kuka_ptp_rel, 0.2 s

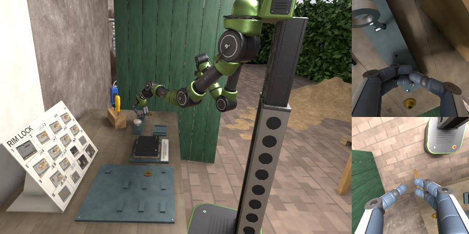R joints 37 0 138 -30 -107 -149, 325 -470 182, -1 0 -100, -8 100 0, 16, tips 0 -17 146, 12 16 147, -12 16 146. L joints -37 38 53 -24 -48 -146, 662 -162 30, 13 -3 -99, 97 -21 13, 0, tips 0 6 129, 12 -5 130, -12 -6 130. Torso joints 669. Base. Camera 65 1178 616, 23 -90 -37, -96 -27 6

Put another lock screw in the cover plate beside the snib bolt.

R: GRIP(15.5)
L: PTP_REL {A1 0.04, A2 0.11, A3 -0.86, A4 -0.26, A5 0.69, A6 0.38}
